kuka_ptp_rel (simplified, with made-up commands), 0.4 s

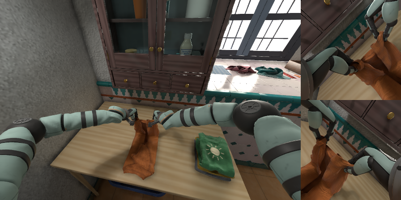R joints 97 19 -112 75 43 -37 124, 582 80 945, 16 26 -95, 94 25 22, 1, tips 13 29 105, 18 42 105, 2 43 106. L joints 60 60 -70 98 44 -46 81, 580 197 946, 20 -15 -97, -96 15 -22, 0, tips 14 -29 105, 18 -43 106, 5 -42 105. Torso joints 313. Base. Head 10 33. Camera 113 17 1457, 79 14 -60, 17 -98 -1

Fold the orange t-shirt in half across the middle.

R: PTP_REL {A1 -0.85, A2 1.65, A3 1.48, A4 3.87, A5 -2.95, A6 -2.79, A7 2.24}
R: GRIP(0.0)
L: PTP_REL {A1 -1.98, A2 0.88, A3 1.40, A4 3.69, A5 -2.65, A6 -3.35, A7 3.81}
L: GRIP(0.0)
